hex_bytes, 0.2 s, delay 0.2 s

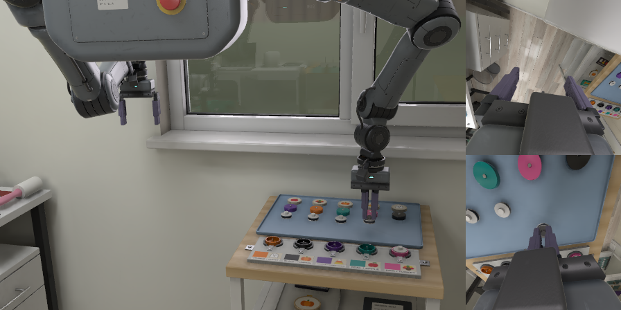R 335 532 1302, 0 100 0, 96 0 -29, 12. L -292 322 1592, 0 100 0, 99 0 -13, 94. Base. Camera 586, -1 27 96, 100 4 0

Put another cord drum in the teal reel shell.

5D680D7D9800800800EC1800800800800800800000800800800
